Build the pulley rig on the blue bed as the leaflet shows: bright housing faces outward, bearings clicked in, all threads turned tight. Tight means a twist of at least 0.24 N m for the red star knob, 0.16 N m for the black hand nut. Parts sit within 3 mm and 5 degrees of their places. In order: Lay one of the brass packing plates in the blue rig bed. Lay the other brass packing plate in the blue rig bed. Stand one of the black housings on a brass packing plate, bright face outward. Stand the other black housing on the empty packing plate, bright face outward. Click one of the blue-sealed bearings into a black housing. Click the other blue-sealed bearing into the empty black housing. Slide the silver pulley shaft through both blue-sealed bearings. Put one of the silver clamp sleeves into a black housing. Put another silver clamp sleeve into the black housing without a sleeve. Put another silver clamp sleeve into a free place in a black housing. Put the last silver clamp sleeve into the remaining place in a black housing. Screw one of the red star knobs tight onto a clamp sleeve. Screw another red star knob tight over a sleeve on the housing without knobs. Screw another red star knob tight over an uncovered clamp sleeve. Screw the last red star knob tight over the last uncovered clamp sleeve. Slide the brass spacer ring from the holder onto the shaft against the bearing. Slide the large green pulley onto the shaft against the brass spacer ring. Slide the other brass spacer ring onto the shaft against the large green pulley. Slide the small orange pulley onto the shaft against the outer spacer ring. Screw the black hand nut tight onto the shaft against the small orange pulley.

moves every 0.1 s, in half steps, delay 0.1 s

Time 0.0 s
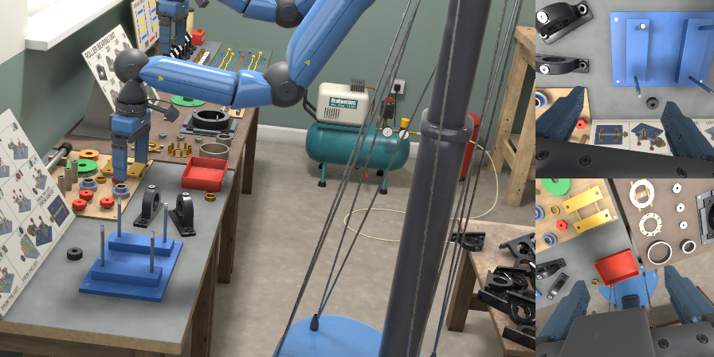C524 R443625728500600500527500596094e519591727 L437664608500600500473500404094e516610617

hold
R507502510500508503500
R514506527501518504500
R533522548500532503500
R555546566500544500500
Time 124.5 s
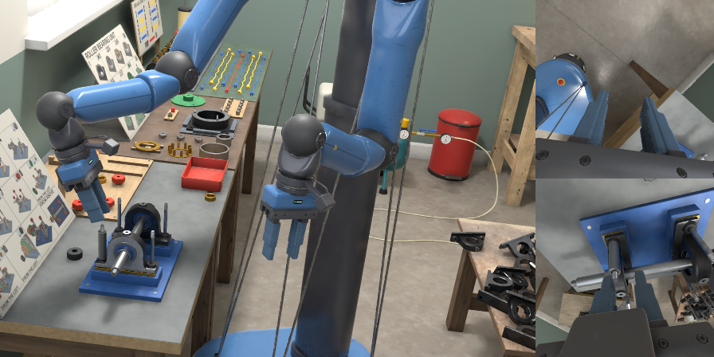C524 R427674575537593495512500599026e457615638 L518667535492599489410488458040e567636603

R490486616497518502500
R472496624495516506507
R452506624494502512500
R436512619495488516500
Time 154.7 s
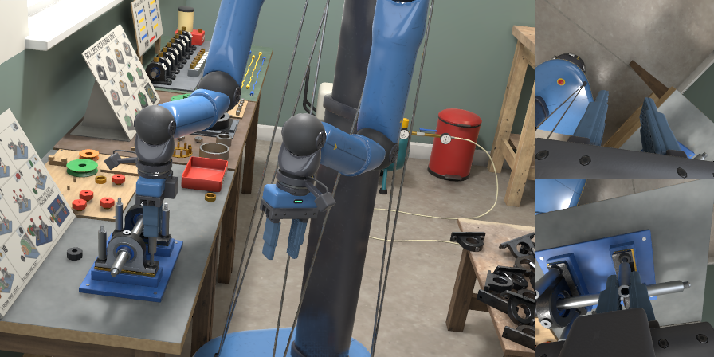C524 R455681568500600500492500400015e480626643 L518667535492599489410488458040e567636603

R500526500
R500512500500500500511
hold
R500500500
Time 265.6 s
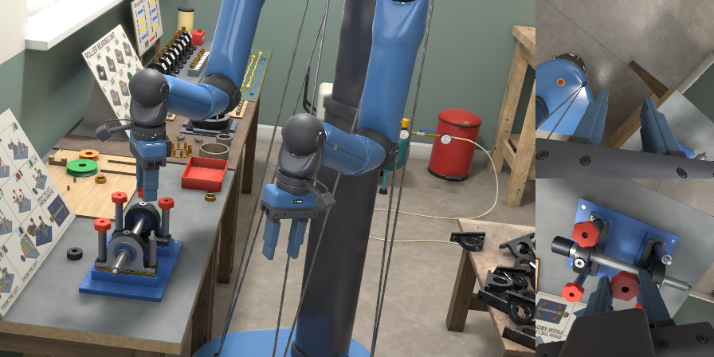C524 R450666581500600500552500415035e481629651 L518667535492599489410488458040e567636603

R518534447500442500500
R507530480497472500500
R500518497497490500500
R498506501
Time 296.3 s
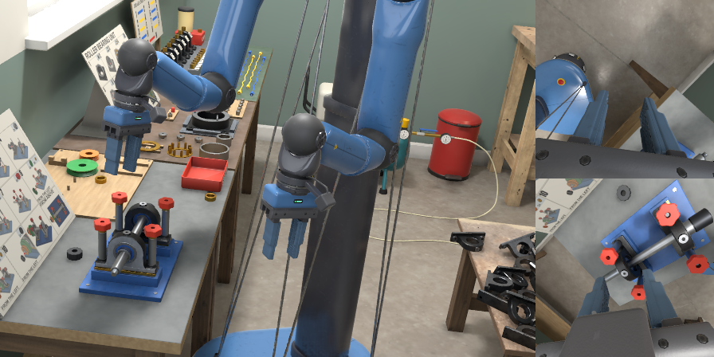C524 R433650583488598482554521581044e477630654 L518667535492599489410488458040e567636603

R470496520494508505500
R489500508
hold
hold
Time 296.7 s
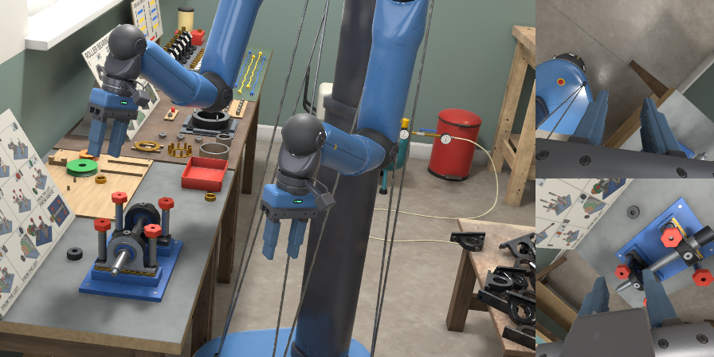C524 R426647588484596477559528576044e476631658 L518667535492599489410488458040e567636603

hold
B500500499
B500500492
B500500482
B500500472
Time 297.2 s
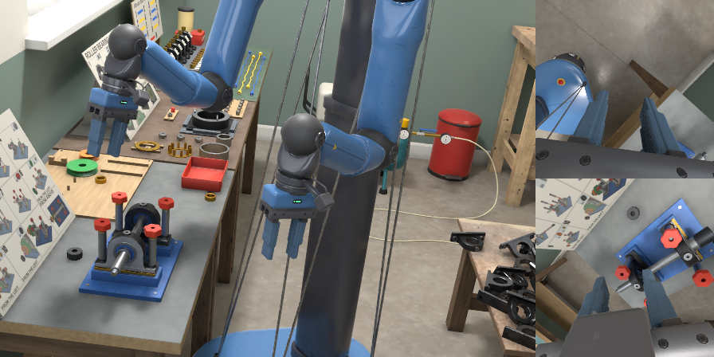C524 R425647589483596478559528576044e476630659 L517667535492599489410488459040e567636602

B500500464
B500500456
B500500448
B500501441
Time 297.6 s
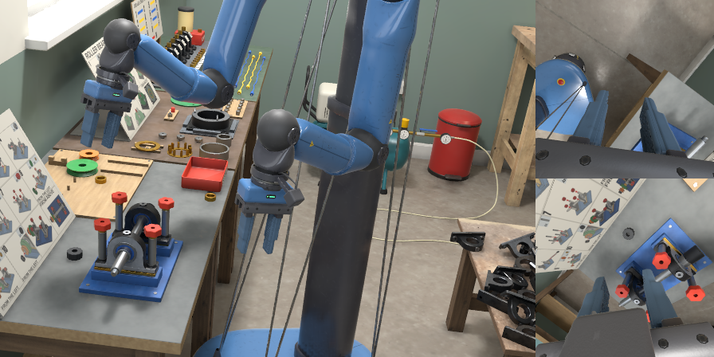C524 R418647603481596480567528569044e477630666 L504667539491599490406488469040e560636601

B500501435
B500501430
B500501426
B501501423
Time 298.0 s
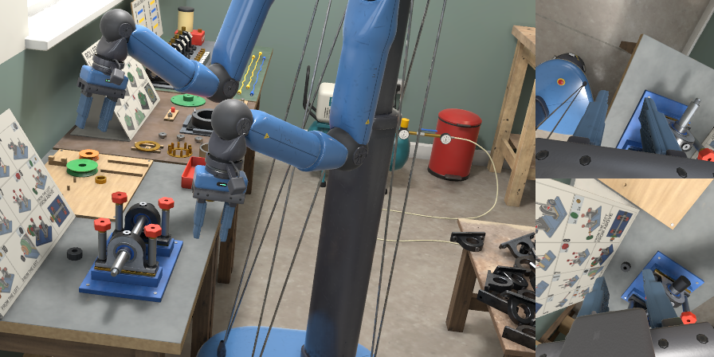C524 R410647629477596484579528554044e480630679 L482667549489599492401488488040e549636599

B501500421
B500500421
B500501421
B500501423
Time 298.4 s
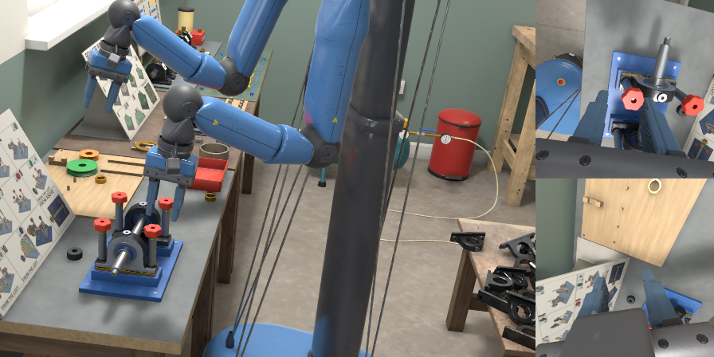C524 R407648662474596490590528533044e487630694 L457667568487599495401488512040e534636599

B500501426
B500501430
B500501435
B500500440
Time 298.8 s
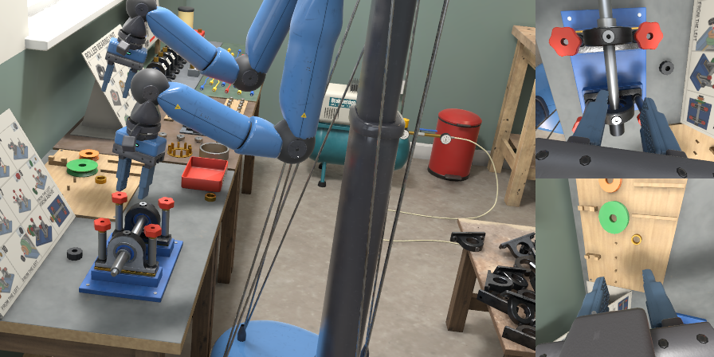C524 R412647694472596496595528512044e497630707 L439667590487599498407488535040e521636603

B500500446
B500500454
B500501463
B500501472
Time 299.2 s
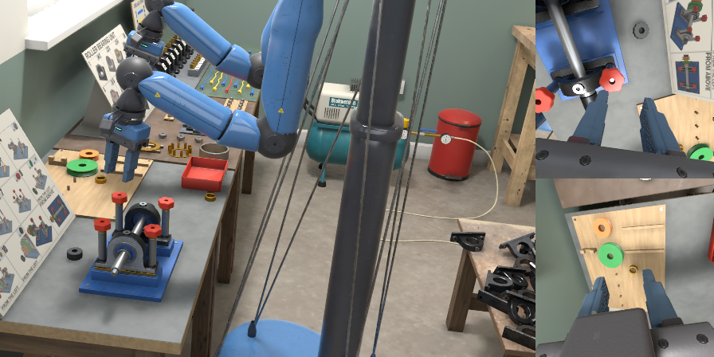C524 R420647716472596501596528496044e506630714 L429667609487599500414488550040e513636608

B500500480
B500500490
hold
hold
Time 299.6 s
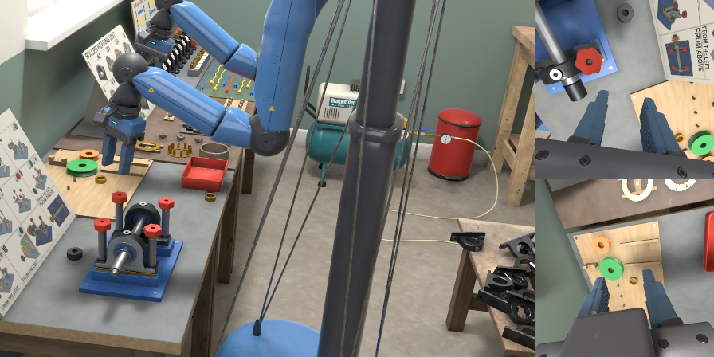C524 R424647723472596502595528489044e510630716 L427667616487599501418488555040e510636610

hold
L488498514496504508500
L473500534489512515500
L456516559482524523500
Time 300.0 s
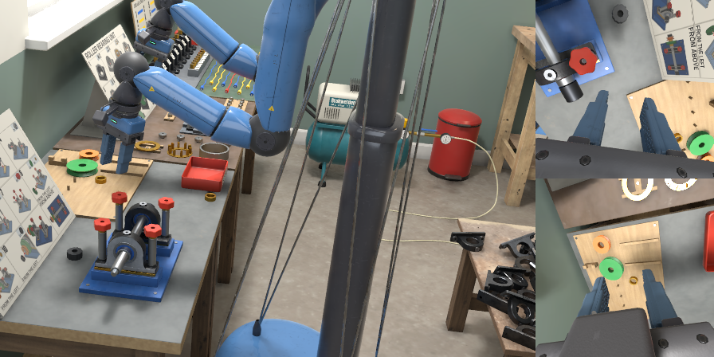C524 R424647723472596503595528490044e510630716 L425667618483598499419486557040e510636610

L439536579480536530505
L434546593476544532500
L438548602474550536500
L444548610475554538500
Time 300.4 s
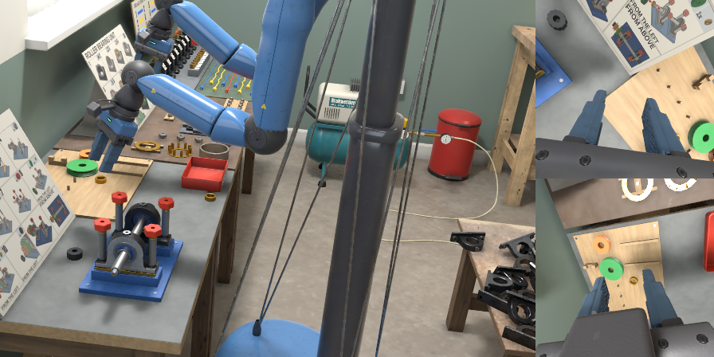C524 R424647723472596503595528489044e510630716 L412675636460591491443483580045e508636611

L453546616477558536500
L462544621479562535500
L473544626483564535500
L486544624486564532500
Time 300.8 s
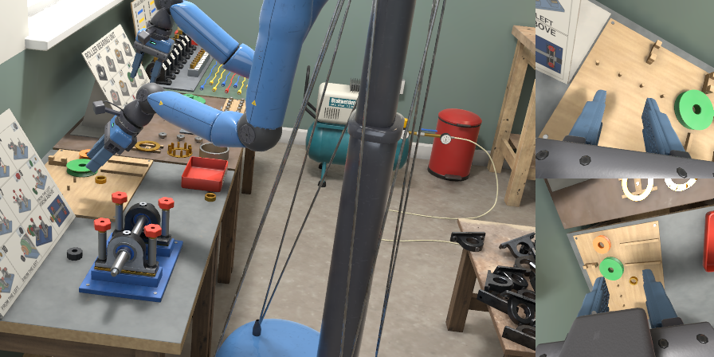C524 R424647723472596503595528489044e510630716 L402686663435576500488489599045e505635615

L496544614487562529500
L502538585492550523500
L507532550496534515500
L504518522499518508500
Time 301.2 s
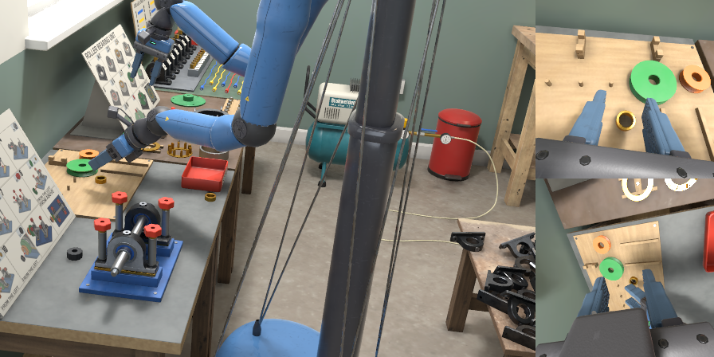C524 R424647723472596503595528489044e510630716 L402695684426563523529499596045e502635619

hold
hold
hold
L502510499
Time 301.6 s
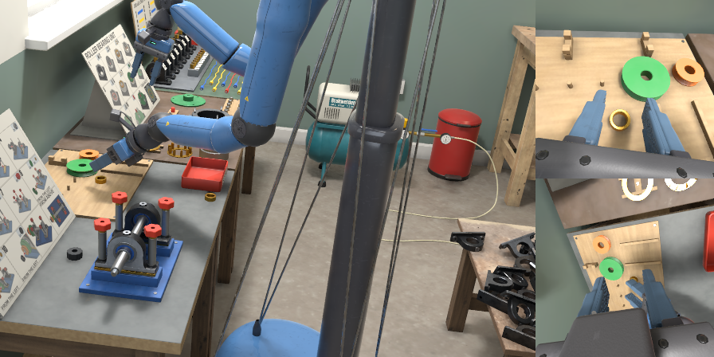C524 R424647723472596503595528490044e510630716 L402696686426561527534500594045e502635619

L503520500
L503534500499500498500
L502542499
L500532500
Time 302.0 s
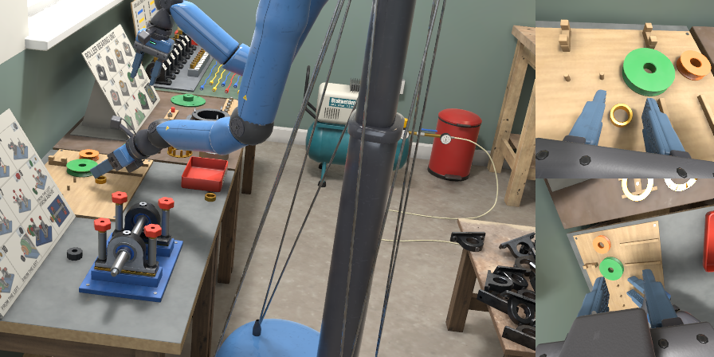C524 R424647723472596503595528489044e510630716 L402702686426562526534500594045e501634620

L500518500
hold
hold
hold
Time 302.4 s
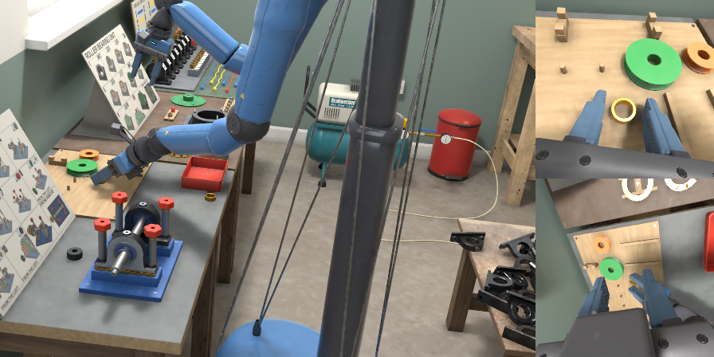C524 R424647723472596502595528489044e510630716 L402706686426562526534500594045e499634622

L500500500500500500460
L500500500500500500460
L500500500500500500460
L500500500500500500463
hold
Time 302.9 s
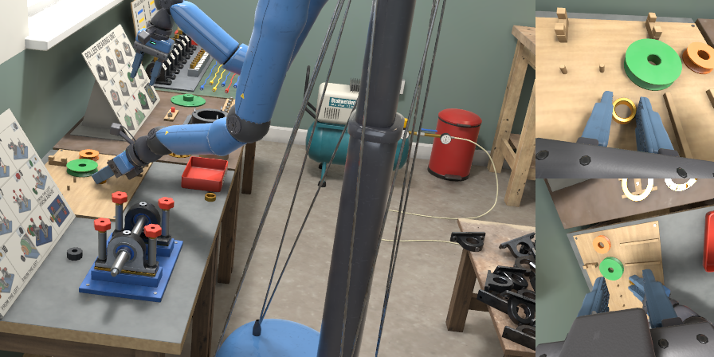C524 R424647723472596502595528489044e510630716 L402706686426562526534500594028e499634622

hold
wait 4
L501486494503498498500
L503474483502494493500
L507464445507486485500
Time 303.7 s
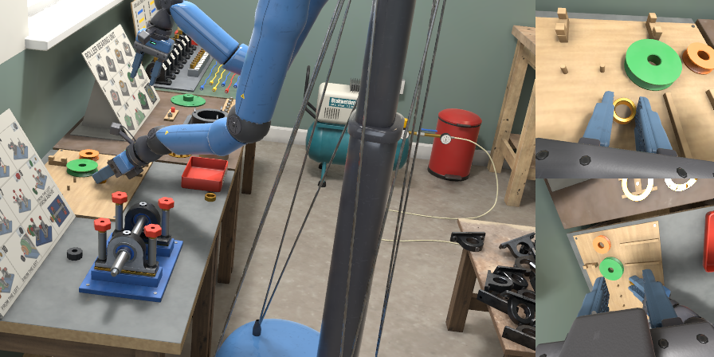C524 R424647723472596502595528489044e510630716 L402705685426562527533499594028e500634621

L513460409511478475500
L516462387515474469500
L518464378514470468500
L519468373511468467500
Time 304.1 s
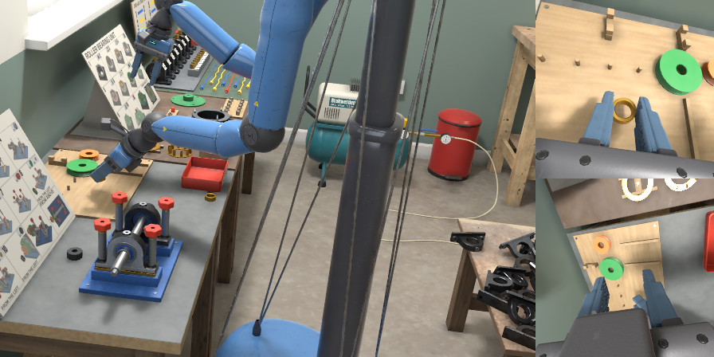C524 R424647723472596502595528489044e510630716 L405697668435573522518487598028e508636612

L517472371509466469500
L519474370508464470500
L519472370505462469500
L518474368505462469500
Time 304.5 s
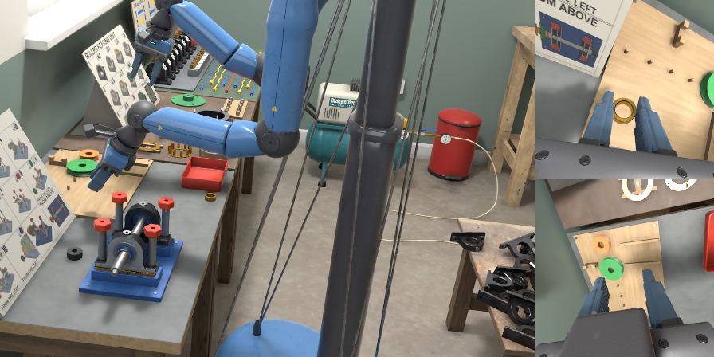C524 R424647723472596502595528489044e510630716 L409690639450585514489478597028e515636609

L517474367503462470500
L518474365502460472500
L519476367499458471500
L519480370496460474500
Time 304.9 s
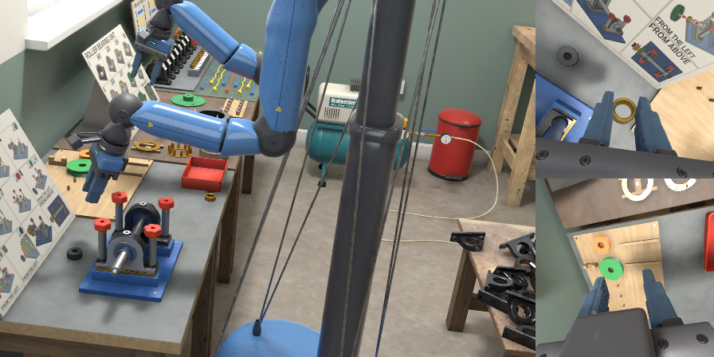C524 R424647723472596502595528489044e510630716 L413684611467594506458480588028e512636609

L518486378495462476500
L513498406496470481500
L510506439495480486500
L504506468495488494500
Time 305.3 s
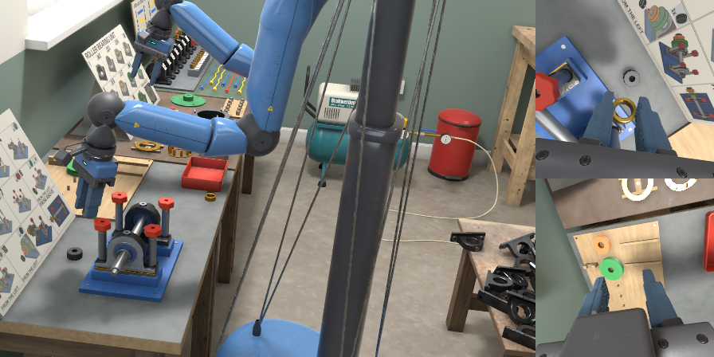C524 R424647723472596502595528489044e510630716 L417681586483599498434490574028e503635607

L500502490
hold
hold
R500504500 L502504499
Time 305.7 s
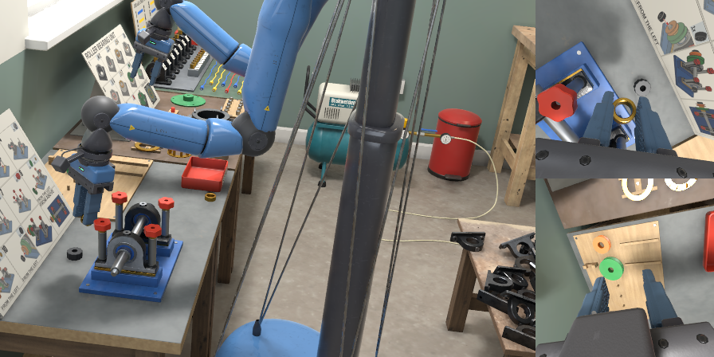C524 R424647723472596502595528489044e510630716 L417682582486599495430494571028e502635606

R500516500e500518500 L502518499e500518500
R500532500e500534500 L500532500e497534500
R500536500e498540501 L500536500e497540500
R500528500e498532501 L497526500e497532500
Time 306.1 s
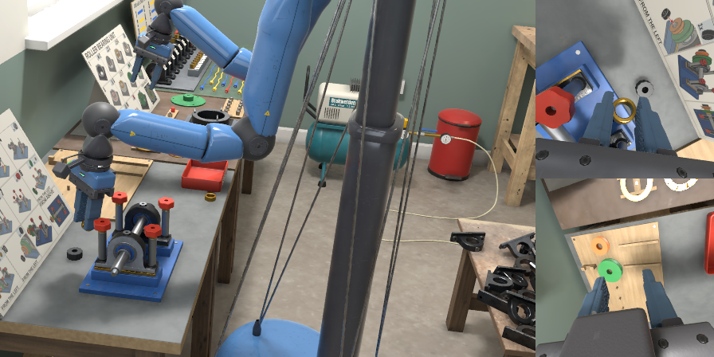C524 R424652723472596503595528490044e510634716 L418686582486599495430494571028e502639606

R500514500e500518500 L500514500e497518500
hold
hold
hold
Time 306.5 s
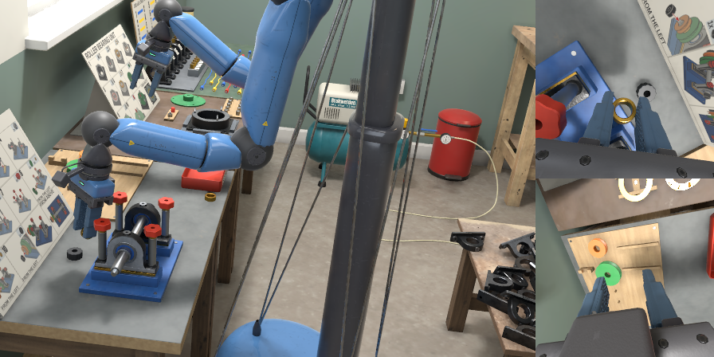C524 R424655723472596502595528489044e509639716 L417690582486599495430494571028e502643606

hold
L500478500507496502500
L500450500514492505500
L505418486525488507500
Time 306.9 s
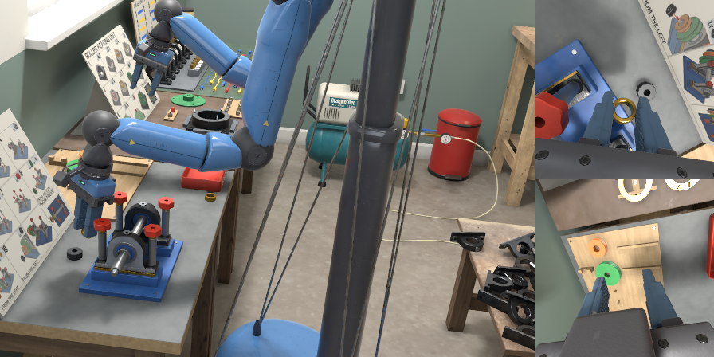C524 R424655723472596503595528489044e510639716 L417688582486599497429492570028e502643606

L514400468533484508500
L523418434536482508500
R502500499 L534454404538482507500
L539496387538480505500
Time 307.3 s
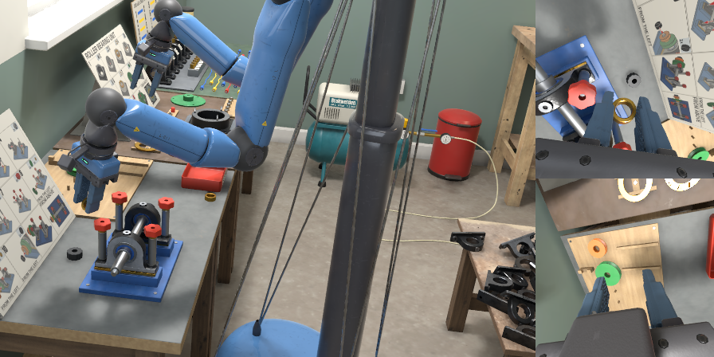C524 R424655723472596502595528489044e510639716 L420670574479596517423473558028e498642601

L541526386540482503500
L538546393538482502500
L537554401536482501500
L535558415533486501500
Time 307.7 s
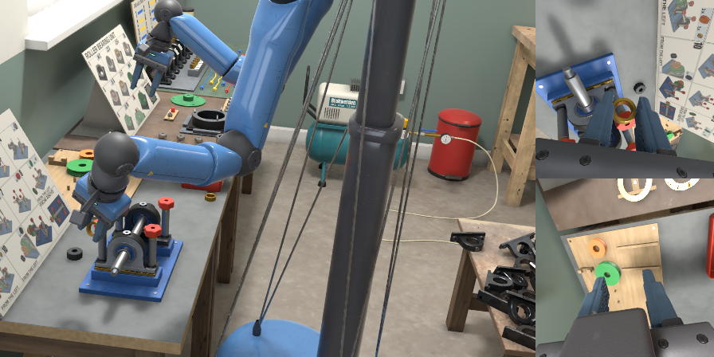C524 R424655723472596502595528490044e510639716 L429674550472586542417456535028e494639586

L533560429529488499500
L532560459528490497500
L531558488525490497500
L521536515518492497500
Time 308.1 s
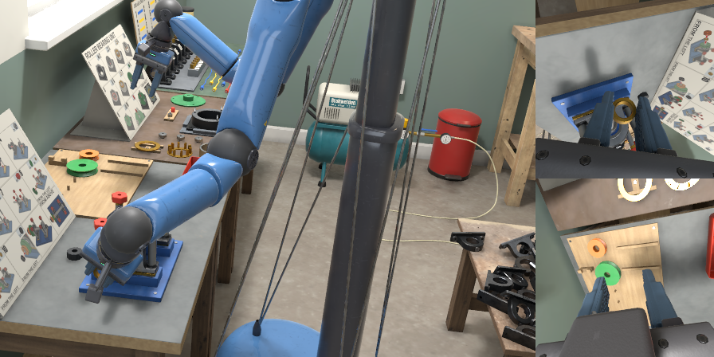C524 R424655723472596502595528490044e510639716 L436687535467574559415450515028e492632570

L508512531509496499500
L503500525504500499500
hold
hold
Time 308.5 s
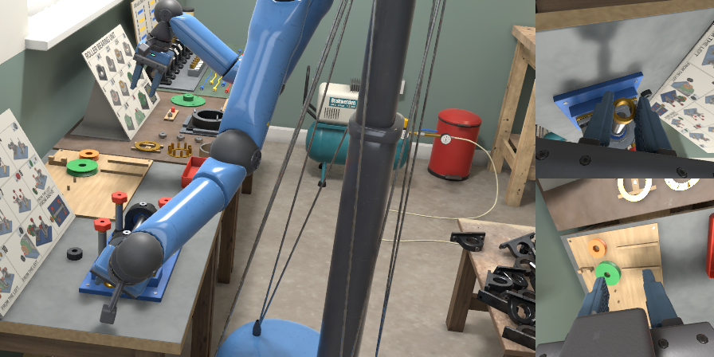C524 R424656723472596502595528489044e510639716 L439692539466568565414450507028e494633571

hold
hold
L500500500
L500498503
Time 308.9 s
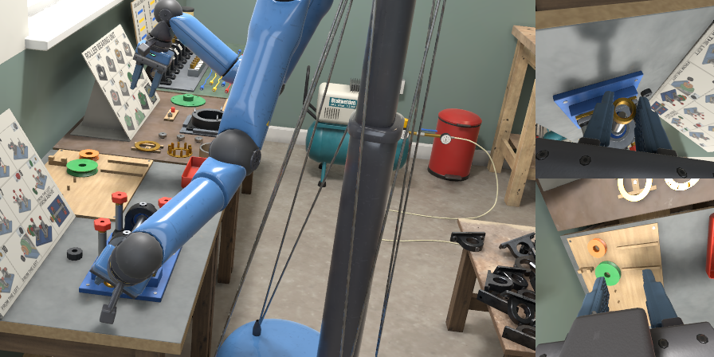C524 R424655723472596503595528490044e510639716 L439692539466568565414450507028e494633570

L500498507
L501498509
L500498510
L501500512
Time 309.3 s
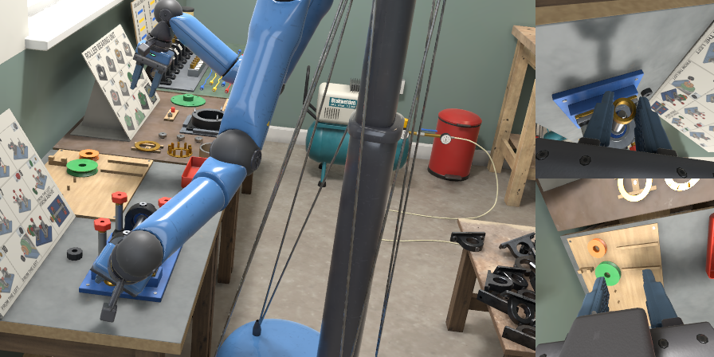C524 R424656723472596502595528489044e510639716 L439692540466568565414450507028e494633571

L501500512
L501500512
L501498512
L501498512
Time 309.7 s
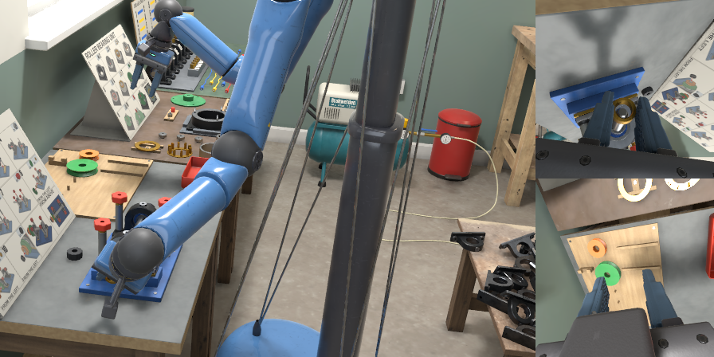C524 R424655723472596503595528489044e510639716 L439692542466568565414450507028e495635574

L503500510
L501500509
L501500509
L500498507
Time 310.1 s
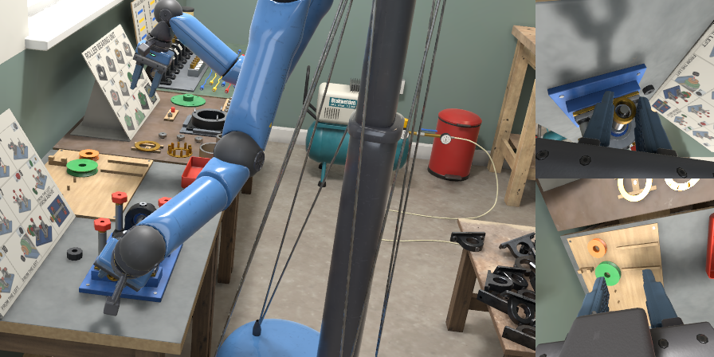C524 R424656723472596503595528489044e510639716 L439692545466568565414450507028e496636576

L501498504
hold
hold
hold
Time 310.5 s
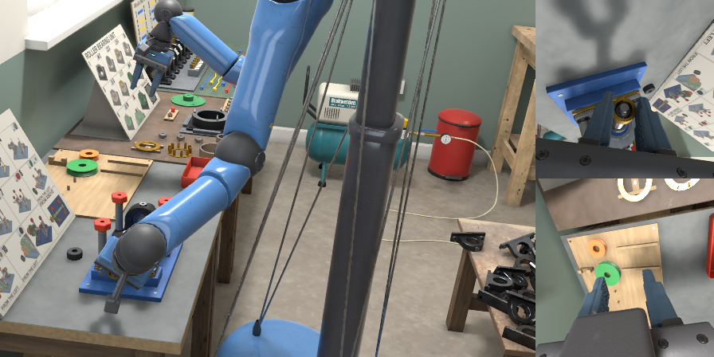C524 R424656723472596503595528489044e510639716 L439692546466568565414450507028e496636577

L501500512
L503500525
L503500542
L504498554
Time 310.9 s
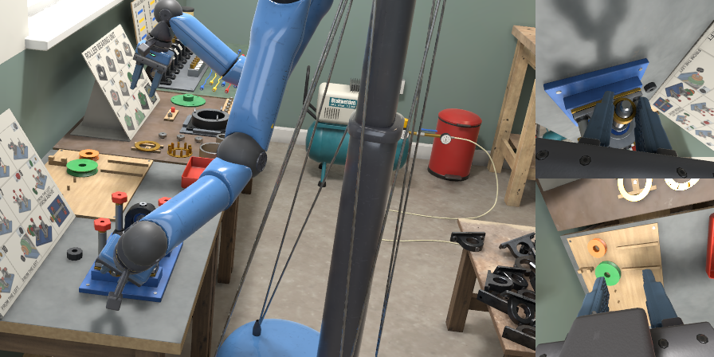C524 R424655723472596503595528490044e510639716 L440692549466568565414450507028e497637580

L503498548
L502500533
L501500519500500500500
L501500509500498500511
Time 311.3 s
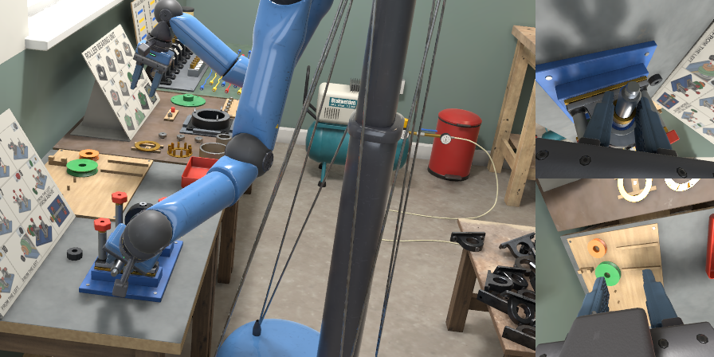C524 R424656723472596502595528489044e510639716 L440692559466568565414450507028e500641588

hold
hold
hold
hold
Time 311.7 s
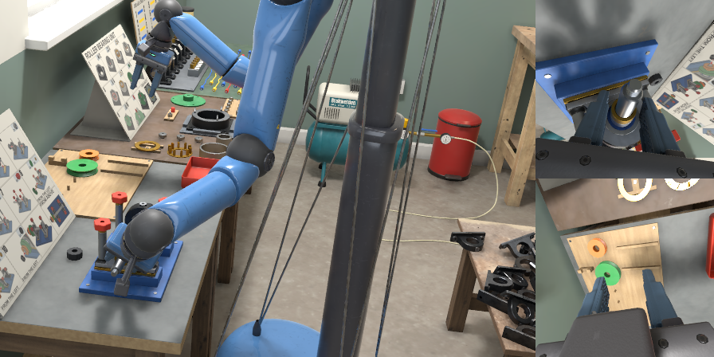C524 R424655723472596503595528490044e510639716 L441692559465568564414450506039e501641590

hold
hold
hold
L506490491
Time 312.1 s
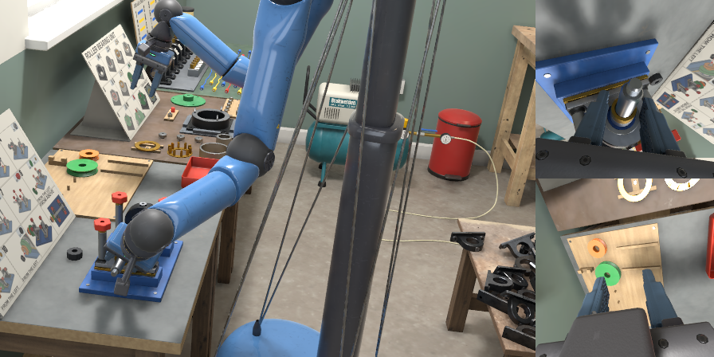C524 R424656723472596503595528489044e510639716 L441692559465568564414450506039e501641590

L509474481497500500500
L502446476486490498500
L490422480476480495500
L469414508470484492500
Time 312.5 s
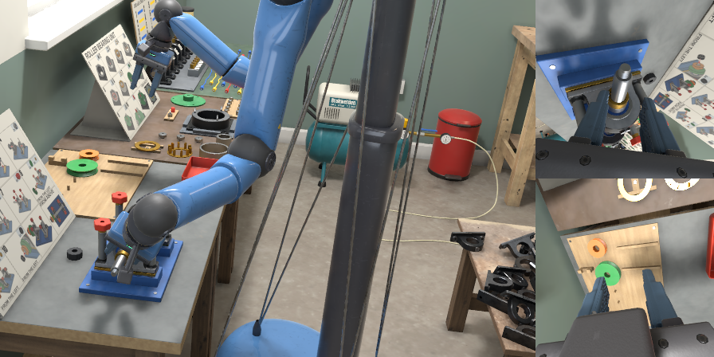C524 R424655723472596503595528490044e510639716 L441683555463573557413452505039e502641590

L446416542465496493500
L432430569465508493500
L428450585468518494500
L431466595468526494500
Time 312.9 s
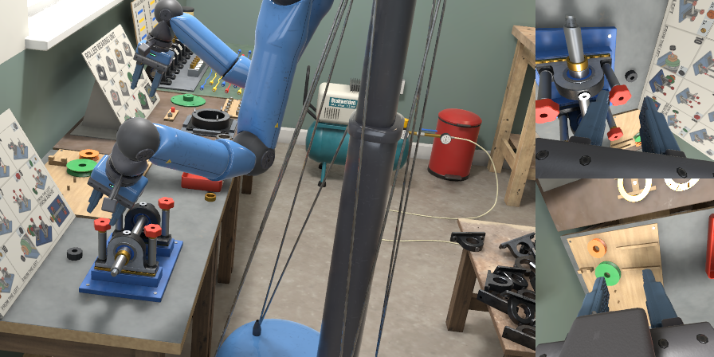C524 R424655723472596503595528489044e510639716 L429667565467587536410459517039e502642597

L437476603466530495500
L445486612466534495500
L450494615468538494540
L450502615469538498540
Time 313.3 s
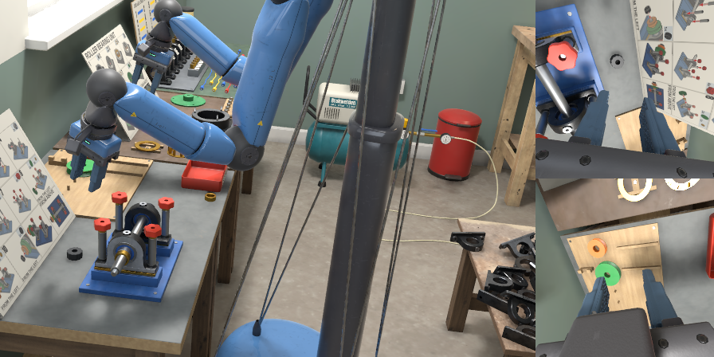C524 R424655723472596503595528490044e510639716 L416662589478596518416472547039e496642602

L448506612469538505540
L444508613471538511540
L439508614475538516538
L440510615477538519500
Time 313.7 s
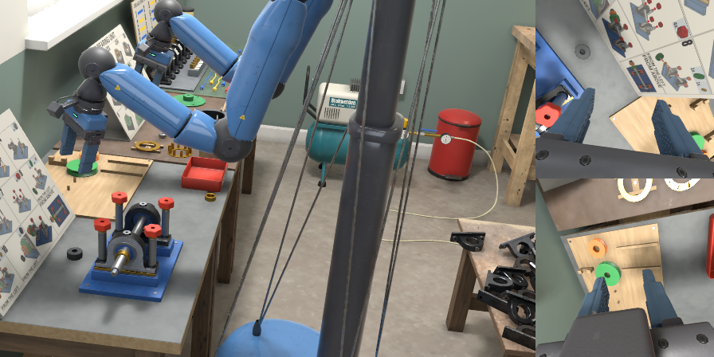C524 R424656723472596503595528489044e510639716 L404664614477597501435484575077e490641609

L444514617479538523500
L450518621480540524500
L455520622483540525500
L462524624487540527500
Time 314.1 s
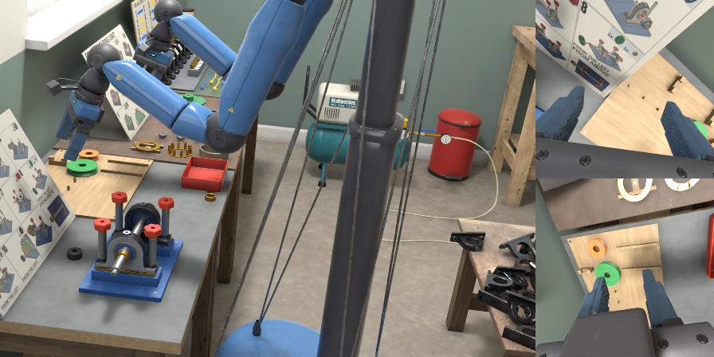C524 R424656723472596503595528489044e510639716 L392667641460592495463489592094e487640618

L467528625490540527500
L473534626492540526500
L480540626493540528500
L489548624496540528500
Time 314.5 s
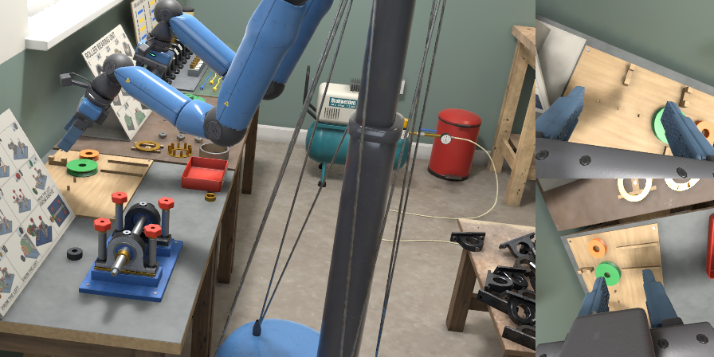C524 R424655723472596503595528489044e510639716 L385673669442582502494493600094e486639625

L496558620497540527500
L501568606498538528500
L503574589500534527500
L505564558503524520500
